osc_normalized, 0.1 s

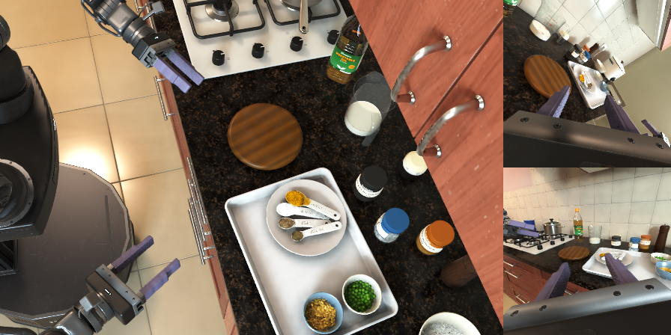R 410 -390 171, 81 58 -13, 59 -78 20, 68. L 533 18 171, 64 -73 -25, -49 -63 60, 68. Camera 435 -718 1242, 16 41 -90, 98 -19 9

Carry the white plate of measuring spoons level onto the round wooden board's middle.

[0.067, -0.009, -0.021, -0.093, -0.030, 0.047, -0.07, 0.023, -0.062, -0.023, -0.007, 0.081, 0.009, -0.08]
